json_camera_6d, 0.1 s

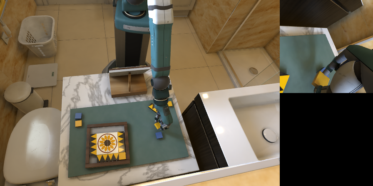R 95 155 809, -29 59 75, 51 76 -39, 14, tips 15 26 124, 15 67 125, 6 45 62. Base. Camera 822, 9 -49 -87
{"arm": {"position": [0.095, 0.155, 0.809], "rotation": [0.806, -0.272, 0.526, 0.515, 0.762, -0.393], "gripper": 0.014, "thumb": [0.015, 0.026, 0.124], "index": [0.015, 0.067, 0.125], "middle": [0.006, 0.045, 0.062]}, "base": [0.000, 0.000, 0.000]}

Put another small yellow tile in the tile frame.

{"arm": {"position": [0.058, 0.164, 0.782], "rotation": [0.834, -0.226, 0.503, 0.462, 0.786, -0.412], "gripper": 0.000, "thumb": [0.015, 0.034, 0.123], "index": [0.016, 0.060, 0.124], "middle": [0.006, 0.045, 0.062]}, "base": [0.000, 0.000, 0.000]}
